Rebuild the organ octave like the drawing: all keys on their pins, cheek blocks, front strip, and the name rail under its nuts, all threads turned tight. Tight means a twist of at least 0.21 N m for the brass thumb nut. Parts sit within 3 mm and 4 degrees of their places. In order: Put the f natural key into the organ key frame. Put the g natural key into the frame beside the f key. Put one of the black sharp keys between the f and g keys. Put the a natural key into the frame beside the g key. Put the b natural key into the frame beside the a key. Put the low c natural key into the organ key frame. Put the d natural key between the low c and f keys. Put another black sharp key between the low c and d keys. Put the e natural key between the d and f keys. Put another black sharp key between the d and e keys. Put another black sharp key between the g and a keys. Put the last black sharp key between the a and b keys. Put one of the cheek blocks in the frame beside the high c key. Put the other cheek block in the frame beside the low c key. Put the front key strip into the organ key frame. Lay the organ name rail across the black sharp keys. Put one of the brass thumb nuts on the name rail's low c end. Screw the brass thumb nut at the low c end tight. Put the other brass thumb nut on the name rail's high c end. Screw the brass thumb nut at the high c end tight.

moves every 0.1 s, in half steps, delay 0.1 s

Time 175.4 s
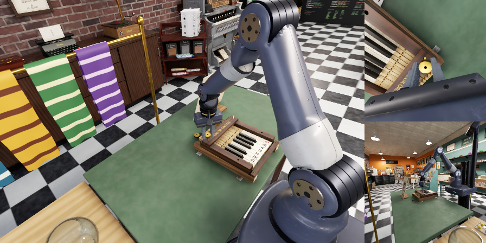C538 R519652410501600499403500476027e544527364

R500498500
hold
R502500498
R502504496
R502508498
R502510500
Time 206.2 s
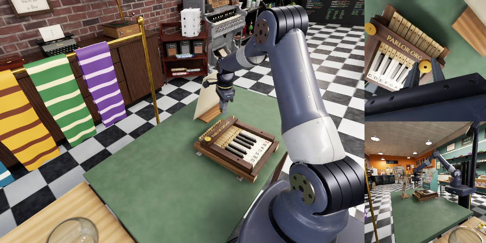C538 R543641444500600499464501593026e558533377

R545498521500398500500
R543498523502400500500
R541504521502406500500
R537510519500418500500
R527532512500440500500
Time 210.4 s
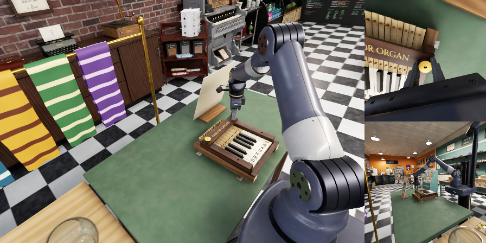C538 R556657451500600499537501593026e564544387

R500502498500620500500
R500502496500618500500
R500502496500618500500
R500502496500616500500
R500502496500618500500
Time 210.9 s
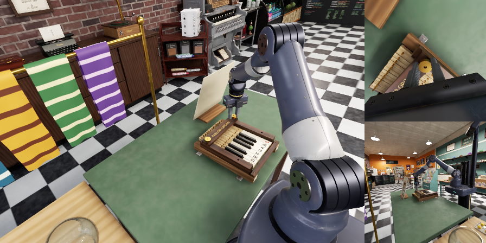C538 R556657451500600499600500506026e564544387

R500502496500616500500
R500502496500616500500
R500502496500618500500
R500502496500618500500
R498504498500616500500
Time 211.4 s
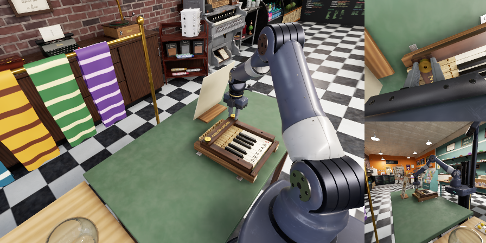C538 R556657451500600499550499413026e564544387

R498504498500618500500
R498504498500618500500
R498504498500620500500
R498504498500618500500
R498504498500614500500
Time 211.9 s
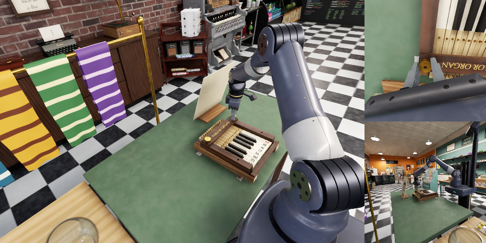C538 R556657451501600499444499417026e564544387

R500504498500596500500
R500504498500572500500
R500502498500540500500
hold
hold
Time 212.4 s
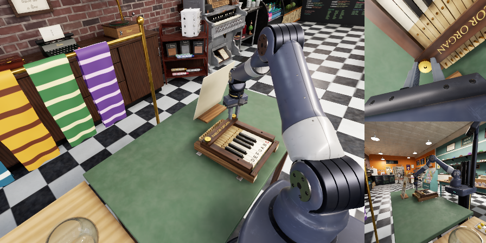C538 R556657451500600499405500468026e564544387

R500498498
hold
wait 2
R500500498500474500510
R500502498500442500508
R500502500500412500500
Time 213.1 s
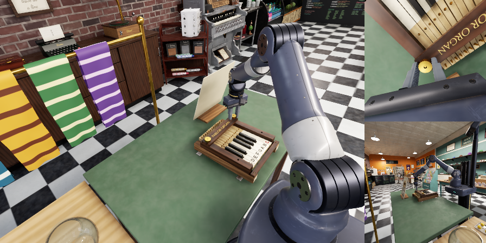C538 R556658451500600499414500449034e564544387

R500500500500392500500
R500500498500384502500
R500500498500382502500
R500498498500382500500
R500498498500382500500
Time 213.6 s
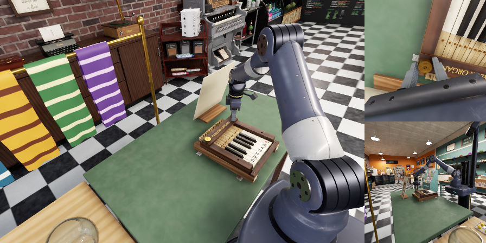C538 R556658451500600499504499400034e564545387

R500498498500384500500
R502498498500382500500
R500498498500382502500
R500500498500382502500
R500500498500380500500
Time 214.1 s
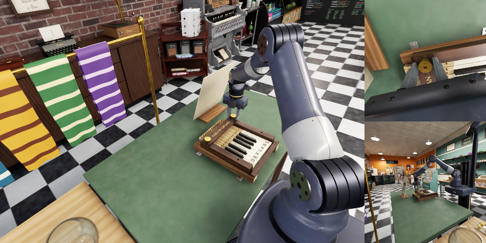C538 R556658451500600499592500460034e564544387

R502498498500382500500
R500498498500382500500
R500498498500382500500
R500498498500382500500
R500498500500384500500
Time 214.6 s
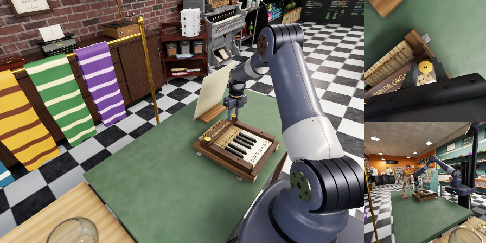C538 R556658451500600498575501566034e564545387

R500500500500384500500
R500500498500384502500
R500498498500380502500
R502498498502386500500
R502498498502404500500
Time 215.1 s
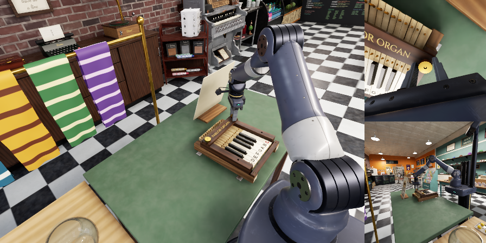C538 R556658451500600499476501597034e564545387

R500498498500432500484
R500498498500488500500
R500500498500544500500
R500500498500584500500
R500500498500608500500
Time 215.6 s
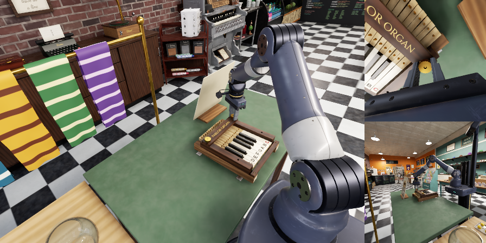C538 R556658451500600499481501598026e564545387

R500500498500616500500
R500500498500618500490
R500500498500618500500
R500500498500616500500
R500500498500616500500
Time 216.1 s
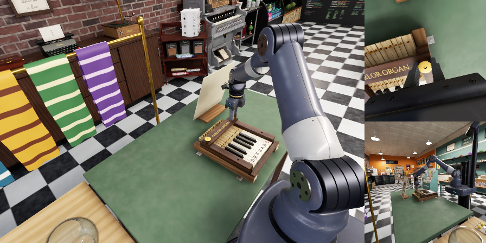C538 R556658451500600499579501561026e564544387

R500500498500618500500
R500500498500618500500
R500500498500620500500
R500500498500618500500
R500500498500618500500
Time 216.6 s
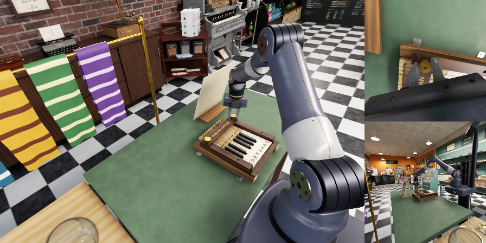C538 R556658451500600499589500454026e564544387

R500500498500618500500
R500500498500618500500
R500500498500620500500
R500500498500616500500
R500500498500618500500
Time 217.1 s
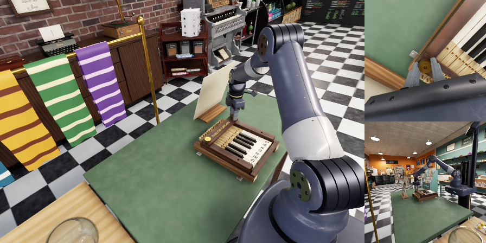C538 R556658451500600499498499400026e564544387

R500500498500618500500
R500500498500618500500
R500500498500616500500
R500500498500596500500
R500500498500572500500
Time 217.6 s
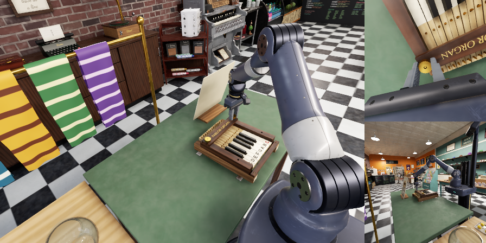C538 R556658451500600499412500452026e564545387

R500500498500540500500
hold
hold
hold
R500500498500472500510
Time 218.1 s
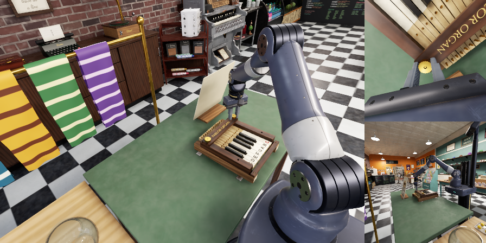C538 R556658451500600499405500468026e564545387

R500500498500442500509
R500500500500414500500
R500498500500394500500
R500498498500384500500
R500498498500382502500
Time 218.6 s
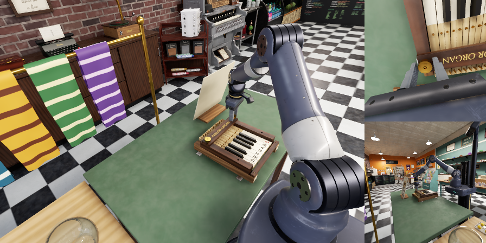C538 R556658451501600499459499409035e563545387

R500498498500380502500
R502498498500384500500
R500498498500382500500
R500498498500382500500
R500498498500382500500
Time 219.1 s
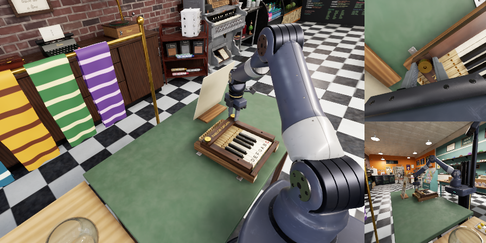C538 R556658451500600499566499425035e564545387

R500498498500384500500
R500500500500382500500
R500500500500382500500
R500498498500382500500
R500498498500384500500
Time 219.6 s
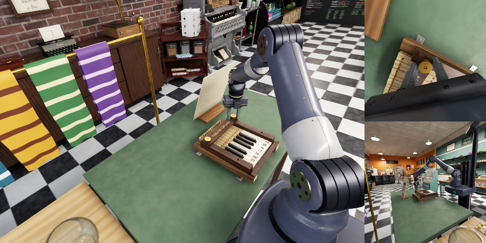C538 R556658451500600499597500526035e564545387

R502498498500382500500
R502498498500382500500
R500498498500382500500
R500500498500384500500
R500500498500380500500
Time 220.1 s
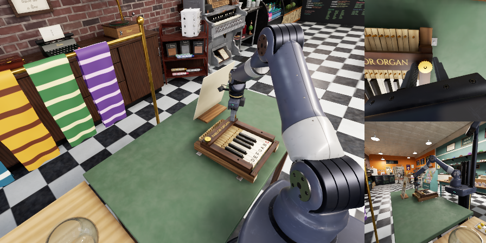C538 R556658451500600499519501598035e564545387

R500498498500384500500
R500498498500404500500
R500498498500436500483
R500498498500490500500
R500498498500542500500
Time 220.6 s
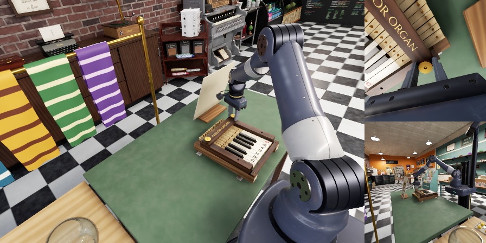C538 R556658451500600499452501588027e564545387

R502498498500584500500
R502498498500608500500
R502498498500616500500
R502498498500618500500
R502498498500616500500
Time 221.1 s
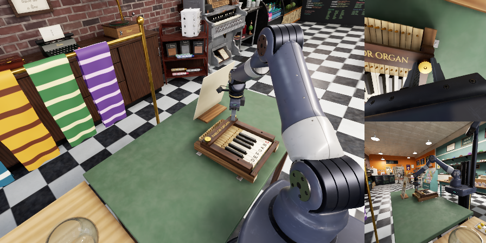C538 R556658451500600499545501590027e564545387

R500498498500620500500
R500498496500618500500
R500498496500618500500
R500500496500620500500
R500500496500616500500
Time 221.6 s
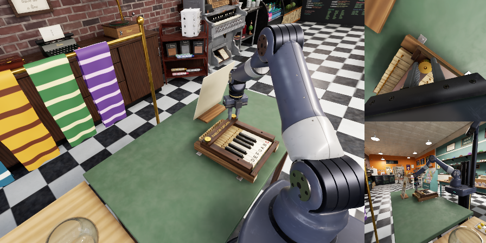C538 R556658451500600499600500498027e564545387

R500500496500618500500
R500500496500616500500
R500500496500618500500
R500500496500618500500
R498500496500620500500
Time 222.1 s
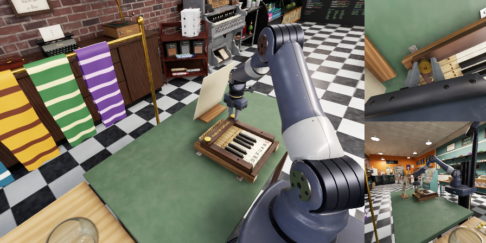C538 R556658451500600499542499409027e564545387

R498500498500620500500
R498500498500618500500
R498500498500618500500
R498500498500618500500
R498500498500614500500
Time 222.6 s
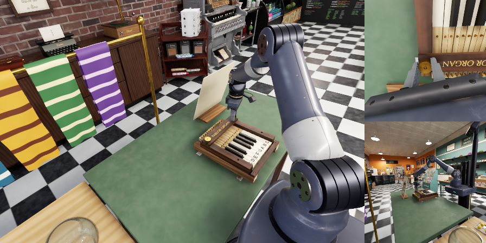C538 R556658451500600499435500424027e564545387

R500500498500594500500
R500500498500572500500
R500500498500538500500
R500500500500512500500
hold
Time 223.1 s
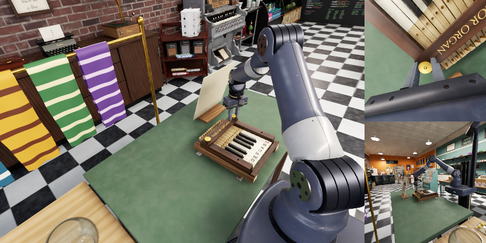C538 R556658451500600499405500468027e564545387

hold
R500500500500472500510
R500500500500442500508
R500500498500414500500
R500500496500392500500
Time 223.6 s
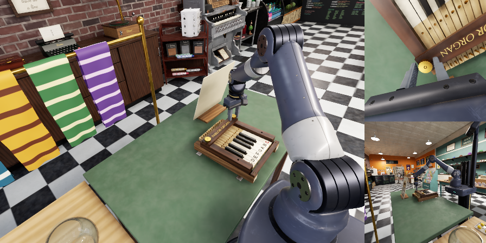C538 R556658451500600499424500435037e564545387

R500500496500382500500
R500500498500382500500
R502500498500382500500
R502500498500380500500
R502500500500382500500
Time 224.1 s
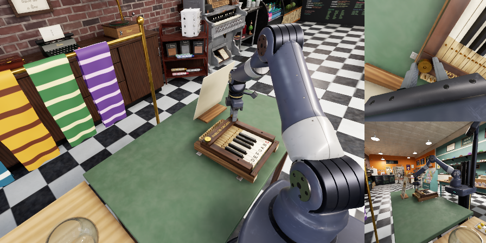C538 R556658451500600499526499403035e564545387

R500500500500380500500
R500498498500384500500
R500500498500382500500
R500500498500380500500
R500498498500382500500
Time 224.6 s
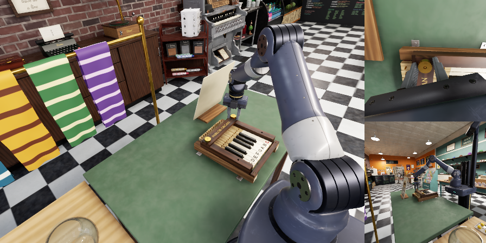C538 R556658451500600499598500481035e564545387

R500498498500382500500
R500500498500380500500
R500498498500382500500
R500500500500382500500
R500500500500382500500
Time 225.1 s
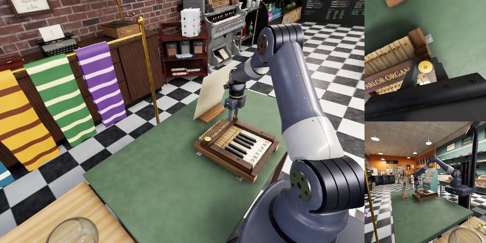C538 R556658451500600499560501580035e564545387

R500498498500380500500
R500500498500382500500
R500500498500384500500
R500500498500404500500
R500500498500434500483
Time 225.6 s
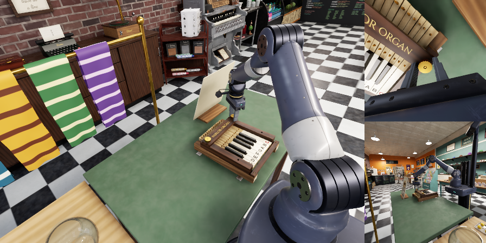C538 R556658451500600499459501591035e564545387

R500500498500488500500
R500500498500544500500
R500500498500584500500
R500500498500608500500
R500500498500616500500
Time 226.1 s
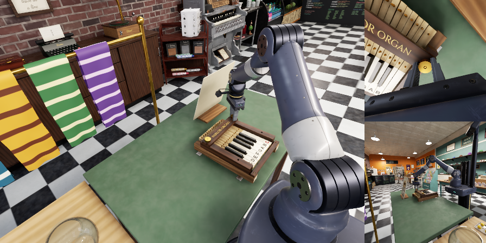C538 R556658451500600499502501600027e564545387

R500500498500618500500
R500500498500618500500
R500500498500618500500
R500500498500620500500
R500500498500616500500
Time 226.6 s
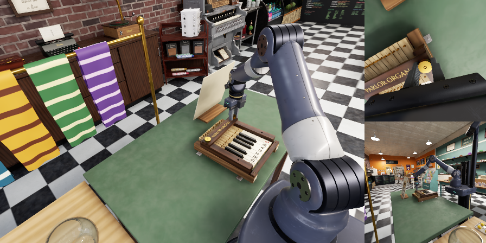C538 R556658451500600499591500542027e564545387

R500500498500620500500
R500500498500620500500
R500500498500618500500
R500500498500620500500
R500500498500620500500
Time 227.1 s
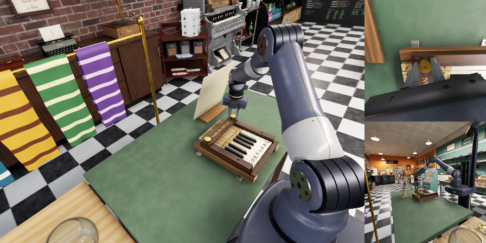C538 R556658451500600499577499436027e564545387

R500500498500620500500
R500500498500618500500
R500500498500616500500
R500500498500618500500
R500500498500620500500
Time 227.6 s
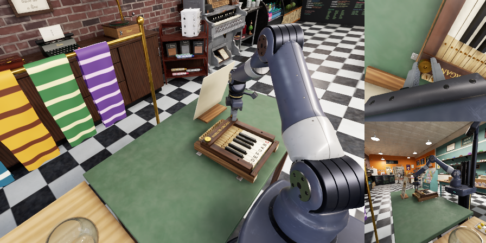C538 R556658451500600499476499403027e564545387

R500500498500618500500
R500500498500614500500
R500500498500596500500
R500500498500572500500
R500500498500538500500
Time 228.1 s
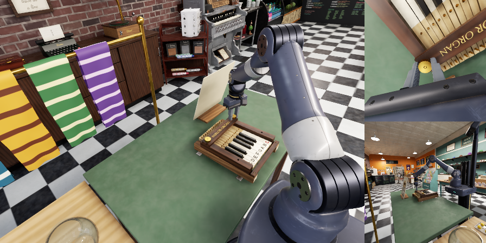C538 R556658451500600499407500463027e564545387

R500500498500514500500
hold
hold
R500500498500472500510
R500500498500440500508
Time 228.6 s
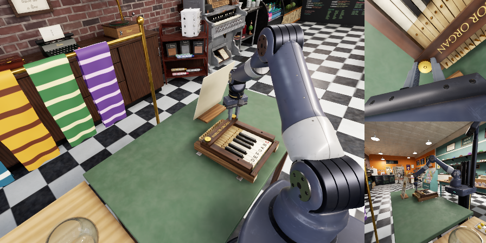C538 R556658451500600499408500461029e564545387

R500500498500412500500
R500500498500392500500
R502500498500384500500
R502500498500382500500
R500502498500382500500
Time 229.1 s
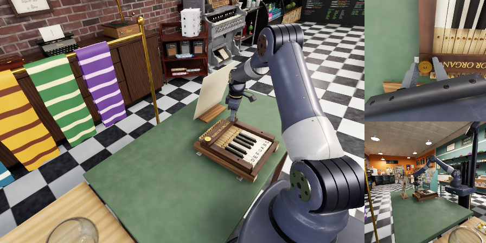C538 R556658451500600499481499402035e564545387

R498502498500382500500
R502502498500380500500
R502502498500382500500
R502502498500382500500
R500502498500380500500
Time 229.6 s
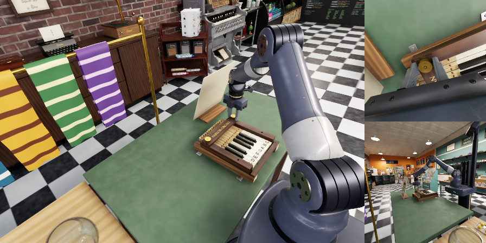C538 R556658451500600499581499441035e564545387

R500500498500382500500
R500502498500382500500
R500500500500382500500
R500500500500382500500
R500500500500380500500
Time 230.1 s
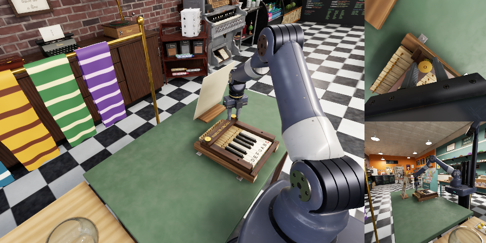C538 R556658451500600499589501546035e564545387

R500502498500380500500
R500500498500382500500
R502500498500382500500
R500502498500382500500
R498502498500386500500
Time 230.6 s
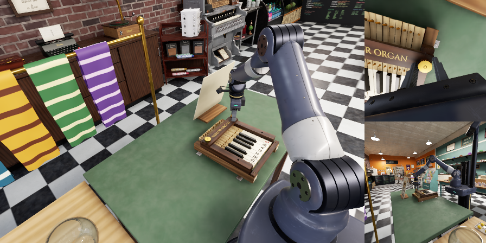C538 R556658451500600499496501600035e564545387

R498502498500404500500
R500502498500432500483
R500502498500488500500
R500502498500542500500
R500502498500582500500
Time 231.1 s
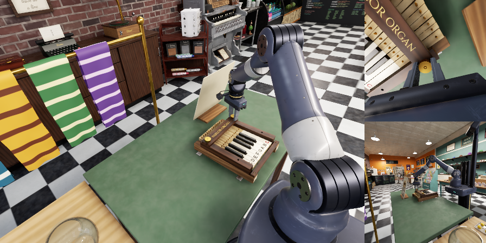C538 R556658451500600499463501593026e564545387

R500502498500608500500
R500502498500618500500
R500502498500620500500
R500502498500620500500
R500502498500620500500
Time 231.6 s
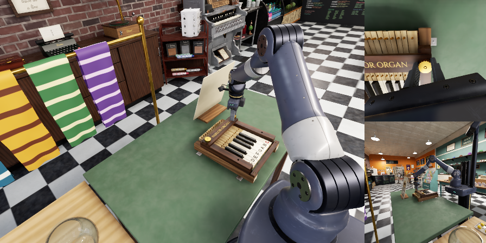C538 R556658451500600499563501578026e564545387

R500502498500622500500
R500502498500618500500
R500502498500620500500
R500502498500620500500
R500502498500620500500
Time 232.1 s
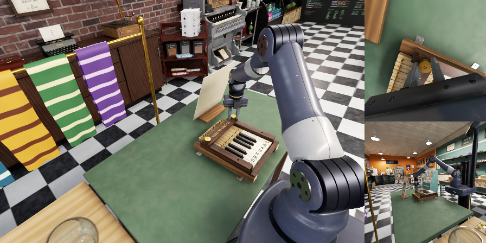C538 R556658451500600499597500477026e564545387

R500502498500620500500
R500502498500622500500
R500502498500620500500
R500502498500618500500
R500502498500618500500
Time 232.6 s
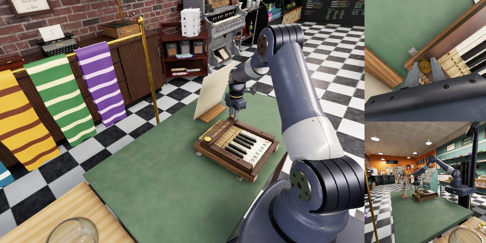C538 R556658451500600499522499403026e564545387

R500502498500622500500
R500502498500622500500
R500502498500620500500
R500502498500618500500
R500502498500598500500
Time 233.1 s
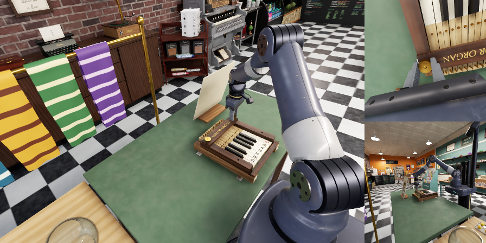C538 R556658451500600499422499438026e564545387

R500502498500572500500
R500498498500486500500
hold
hold
hold
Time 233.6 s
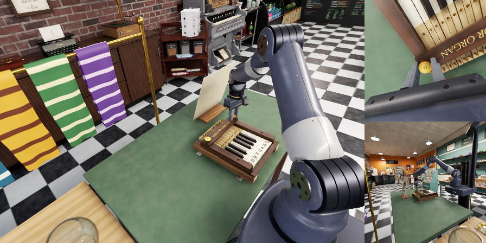C538 R556658451500600499416499445026e564545387

hold
R500498500500500500511
hold
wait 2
R500496498
R500484498
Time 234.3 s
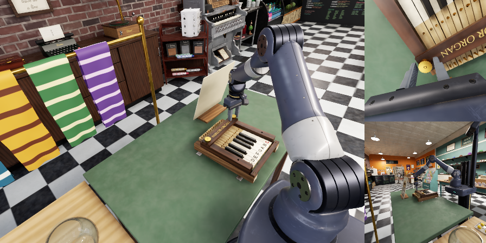C538 R556658451500600499416499445037e564545387

R500464498500500500533
R500432500
R500402500
R500388498
R502386498
